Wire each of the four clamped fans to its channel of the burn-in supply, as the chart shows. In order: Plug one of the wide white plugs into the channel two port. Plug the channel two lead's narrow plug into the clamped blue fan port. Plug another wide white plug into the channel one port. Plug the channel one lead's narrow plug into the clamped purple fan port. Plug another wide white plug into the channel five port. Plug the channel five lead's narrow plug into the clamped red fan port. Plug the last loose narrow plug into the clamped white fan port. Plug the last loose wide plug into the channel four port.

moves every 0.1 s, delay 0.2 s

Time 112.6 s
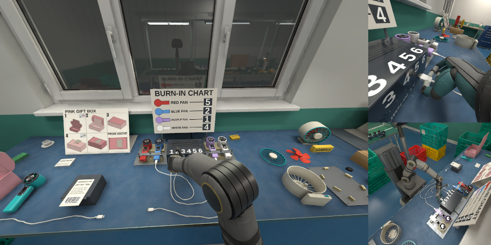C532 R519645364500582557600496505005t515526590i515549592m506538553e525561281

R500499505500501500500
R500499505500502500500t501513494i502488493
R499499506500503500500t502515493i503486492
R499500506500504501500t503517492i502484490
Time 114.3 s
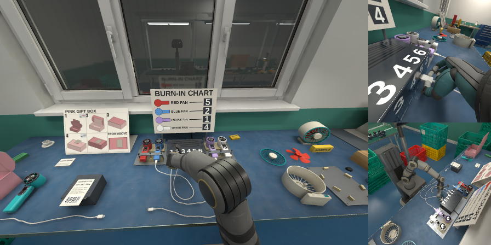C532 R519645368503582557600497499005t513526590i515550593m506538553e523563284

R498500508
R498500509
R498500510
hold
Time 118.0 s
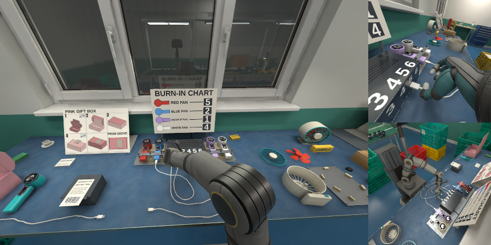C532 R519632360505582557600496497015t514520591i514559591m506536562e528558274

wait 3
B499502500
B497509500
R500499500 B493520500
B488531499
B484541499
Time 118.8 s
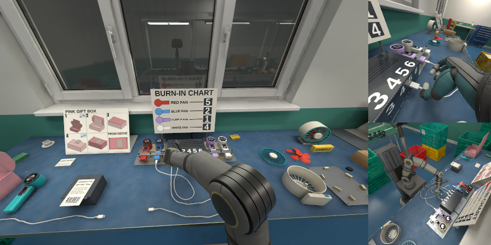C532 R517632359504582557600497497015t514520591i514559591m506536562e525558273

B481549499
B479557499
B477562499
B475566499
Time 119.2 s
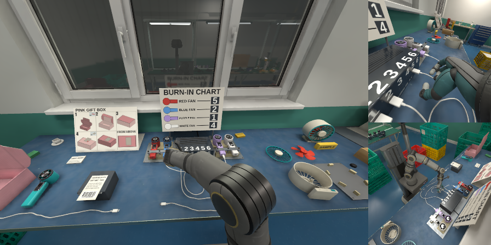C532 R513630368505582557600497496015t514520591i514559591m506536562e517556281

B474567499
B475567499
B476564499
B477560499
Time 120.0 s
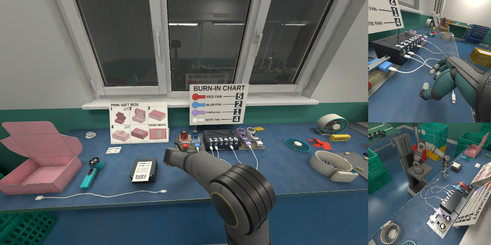C532 R512633364506582557600496495015t514520591i514559591m506536562e517559277

B493517500
hold
hold
hold
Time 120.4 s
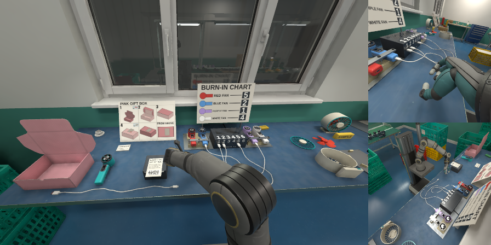C532 R515631366506582557600496495015t514520591i514559591m506536562e523557280

hold
R504499498500496500500i500499500
R510499497500491500500t500502499i500498499
R516498494500485500500t501506498i501495498m500500498
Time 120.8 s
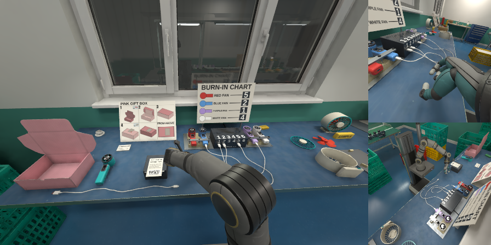C532 R516631366506582557600496495015t514520591i514559591m506536562e524557280

R520498492500480501500t500502500i500499500m499500500
R522498491499478501500t500504499i500496499m500500499
R523498491499477501500t500498501i499502501m500500501
R522497494499477500500
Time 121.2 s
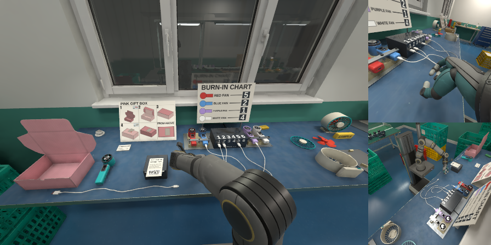C532 R521630364495582557599497513009t514524590i515556590m505536561e530554271

R521496497500476500500t500497501
R520495501500476500500
R520495502499476501500
R522495502499476501500
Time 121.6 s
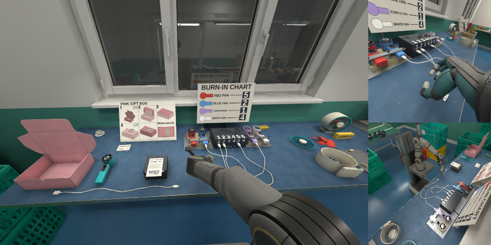C532 R527630362480582553592497539012t514522590i514557591m505536562e536552261

R525496500499477501500
R526497497500477500500
R527498495500477500500
R526499494501477500500
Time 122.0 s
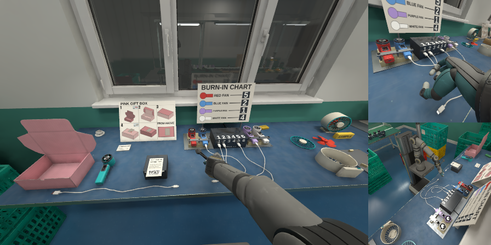C532 R534628362466583545578498563012t514522591i514557591m505536562e540553255

R526502493501478500500
R525508491500477500500
R524514489499477500500e587538489
R520521487498476500500e587551489
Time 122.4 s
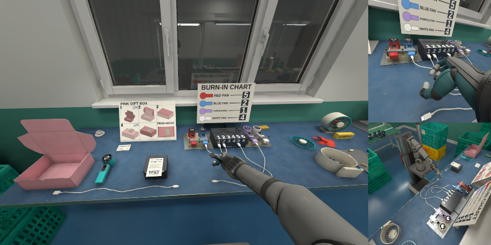C532 R542627360455582536559497581012t514522591i514557591m505536562e557556250

R516524486498476500500e577561489
R512524485498476500500
R509523485499476500500
R508522487499476500500
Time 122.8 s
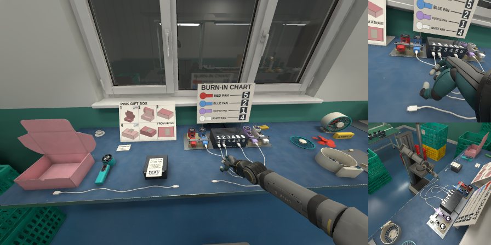C532 R548634355447582521535498594012t514522591i514557591m505536562e583575246

R509521490499477500500e532559501
R508518494499479500500e522546506
R507514496500483500500
R505509498500488500500
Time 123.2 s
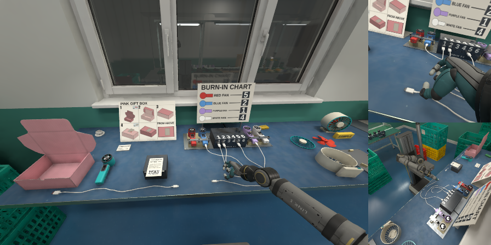C532 R551641350443582505509500600012t514522591i514557591m505536562e596595246

R504506499500493500500
R502503500499496500500
hold
R500500501500499500500
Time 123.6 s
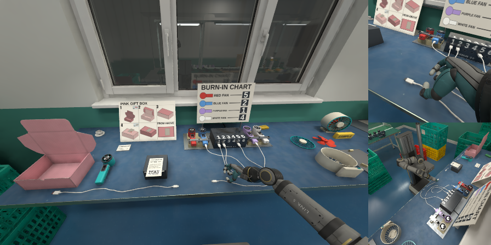C532 R552644348443582498495499600012t514522591i514557591m505536562e598602247

R500500500
hold
hold
R500500501
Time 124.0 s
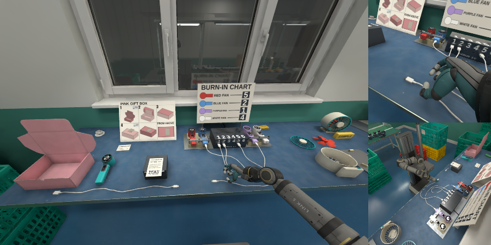C532 R553645348443582497494500600012t514522591i514557591m505536562e598603247

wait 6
R499500500
hold
hold
hold
R491504500500501500500
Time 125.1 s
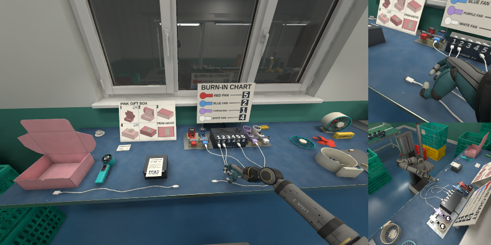C532 R552645348443582497494499600012t514522591i514557591m505536562e598603247

R481508499500502500500
R471514499499503500500
R468517498
R474519499500502500500
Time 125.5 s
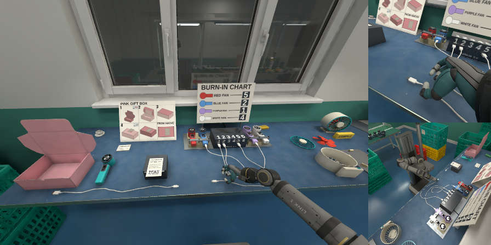C532 R548647348443582498495500600012t514522591i514557591m505536562e598600248

R483518499e497488509
R492515500e498493507
R497511500
R499507500
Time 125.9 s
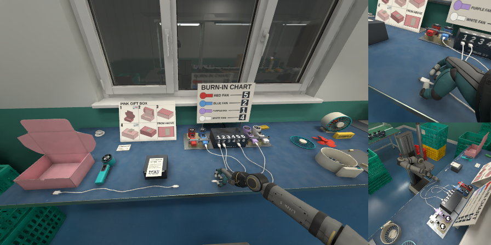C532 R541653348443582499497500600012t514522591i514557591m505536562e597596252

R499505500
hold
hold
hold
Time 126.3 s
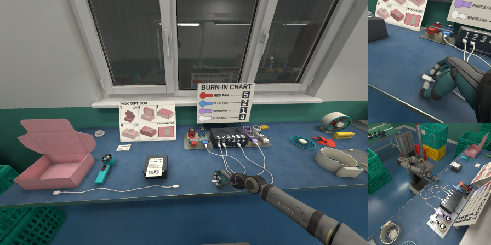C532 R540654348443582499497499600012t515522590i514557591m505536562e597596252

hold
Ri500500501
hold
Rt499499501
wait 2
Rt500505500i500495500
hold
Ri501495500
Ri501495500
hold
Rt499502500i500495500
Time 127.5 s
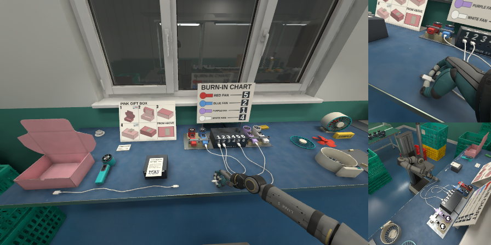C532 R540655348443582499497499600006t515526590i515552591m505536562e597595252

Rt499502500i500495500
Rt499499500i500499500
Rt500502498i501497498m500500499
Rt501509496i502492495m500500498
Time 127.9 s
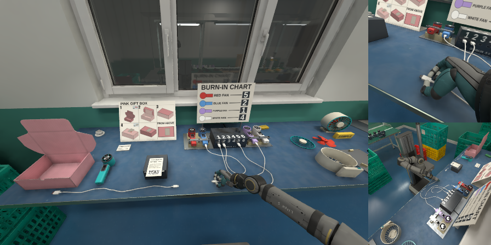C532 R540654348443582499497499600003t515526590i515548592m505536562e597595252

R500500500t501515492i503487491m500500497
R500498501t501516492i502486490m500500497
R500494501t502518491i503484490m500500497
R499488502t501514494i502487493m500500497
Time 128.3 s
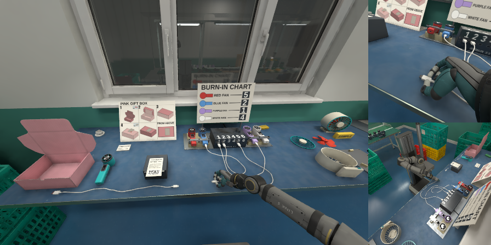C532 R540655348443582499497500600002t515527590i516548591m506536559e597595252

R498480504t500509496i501491495
R497471506t500508496i501492495m500500497
R496466507
R496469506m500500498e497491501
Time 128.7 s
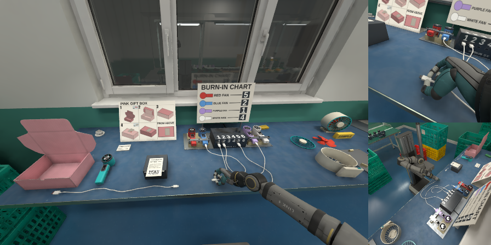C532 R540649349443582499497500600002t515527590i515548592m506536556e597594252

R497477505t501510495i502490494m500501498
R498487503t501511495i502488493
Rt501508496i502492495
R500498501
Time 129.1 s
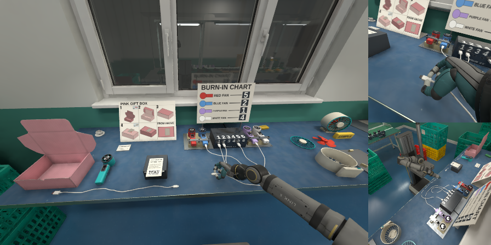C532 R539640350443582499497500600002t515527590i516548592m506537553e596592253

hold
Rt501508497
hold
R499499502500502500500
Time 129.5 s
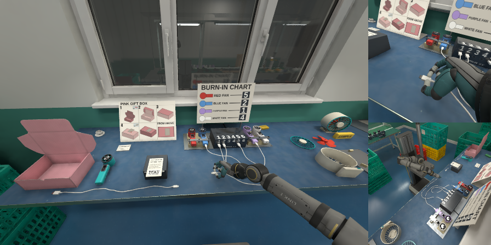C532 R539640351443582499497500600002t515527590i517548592m506537553e596592253

R497496505500506500500
R495493508500512500500
R492489512500518500500
R490487514500522500500
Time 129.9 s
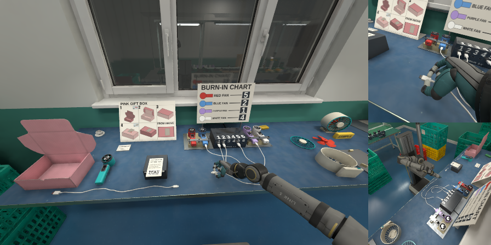C532 R538639352443582502503500600002t515527590i517547592m506537553e594588253

R489486516500523500500
R488487517500524500500
R488488518500524501500
R487490518501523501500
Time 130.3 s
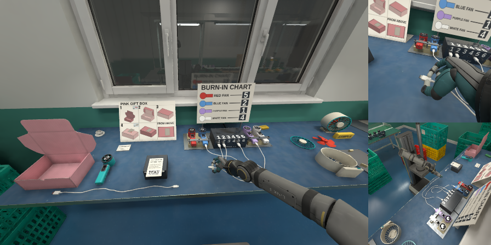C532 R535634357446582516528500596002t515527590i517547592m506537553e578567255

R488492517501521500500t502508496
R488495516501519500500
R490497514500516500500
R492501511499513500500
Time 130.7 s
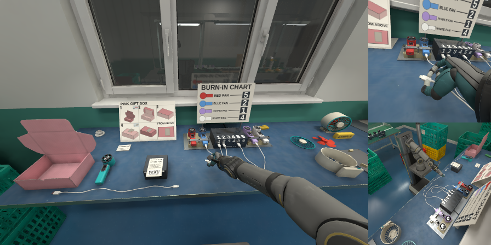C532 R531631363451582530551499586002t515527590i517547592m506537553e550554259

R493503509499511500500e469498509
R494502508499510500500e478500507
R494501509500511501500e484500508
R491499513500515501500e490501512
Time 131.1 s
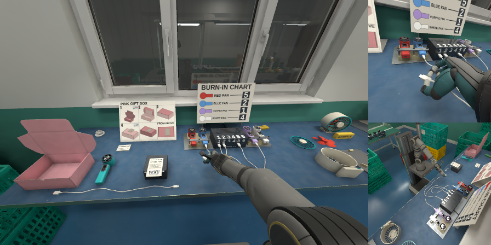C532 R529632367456582536563500578003t516527590i517547592m506537553e537552262

R488499517501519500500
R486500520501523500500
R485501521501524500500
R486504520501524500500t502510496i501490494
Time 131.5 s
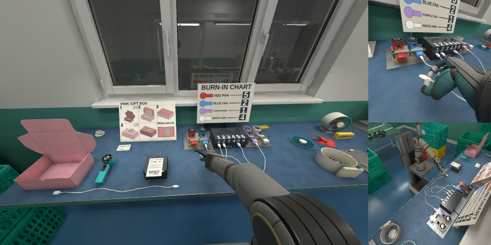C532 R525632373465582545579500561003t516527590i517547592m506537553e535553268

R486506520500524500500t501512495i501489493
R487509519500524500500t502513494i502487492
R488511519500524500500i502489493
R489514518500523500500t501514493i502488492
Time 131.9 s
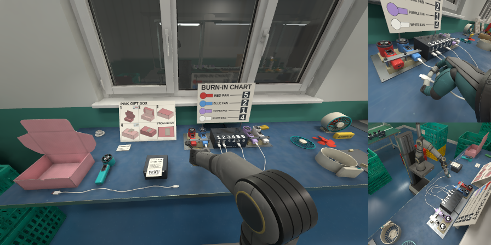C532 R522633379477582553592500540002t516527591i516547592m506537553e533555280

R490515516500523500500t501515492i503486491
R492513514500519500500t501517490i503485489
R494511510501515500500t502518490i504484489
R496507507501510500500
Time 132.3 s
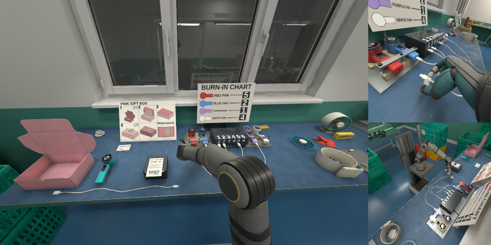C532 R518638385492582556599500514002t516527591i516547592m506537553e529562293

R498504504501506500500
R499502503500504500500t501513492i503488492
Rt500509495i502492495m500501499
Rt500508496i502492496
